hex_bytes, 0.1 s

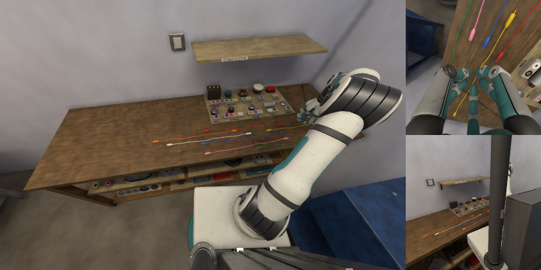R 595 594 529, 1 100 3, 34 -3 94, 23, tips 0 -20 146, 19 -6 147, 11 16 147, -12 16 147, -18 -6 147. Base. Camera 723, 0 81 58, 100 0 0

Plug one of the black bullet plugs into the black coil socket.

7F6808808806808800DA28008008008008008008008008008008008008008008008316AC809
